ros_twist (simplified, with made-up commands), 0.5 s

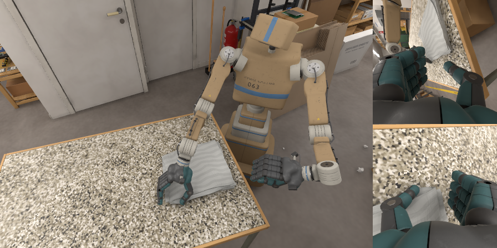R 877 -285 44, 63 -10 -77, 22 -93 30, 82, tips 0 -56 181, 43 52 184, 14 52 184, -14 52 184, -43 52 184. L 689 77 157, 3 -86 -52, 0 52 -86, 46, tips 0 37 180, 43 -34 183, 14 -34 183, -14 -34 183, -43 -34 183. Camera 1260 -39 1049, -63 -25 -74, -35 94 -3

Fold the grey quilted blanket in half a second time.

right_twist: {linear: {x: 0.007, y: -0.007, z: 0.000}, angular: {x: 0.00, y: 0.00, z: 0.00}}
right_gripper: {position: 0.082}
right_thumb: {thumb_x: 0.000, thumb_y: 0.002, thumb_z: -0.002}
right_index: {index_x: 0.000, index_y: 0.000, index_z: 0.000}
right_middle: {middle_x: 0.000, middle_y: 0.000, middle_z: 0.000}
right_ring: {ring_x: 0.000, ring_y: 0.000, ring_z: 0.000}
right_little: {little_x: 0.000, little_y: 0.000, little_z: 0.000}
left_twist: {linear: {x: 0.000, y: 0.000, z: 0.000}, angular: {x: 0.00, y: 0.00, z: 0.00}}
left_gripper: {position: 0.046}
left_thumb: {thumb_x: 0.000, thumb_y: 0.000, thumb_z: 0.000}
left_index: {index_x: 0.000, index_y: 0.000, index_z: 0.000}
left_middle: {middle_x: 0.000, middle_y: 0.000, middle_z: 0.000}
left_ring: {ring_x: 0.000, ring_y: 0.000, ring_z: 0.000}
left_little: {little_x: 0.000, little_y: 0.000, little_z: 0.000}
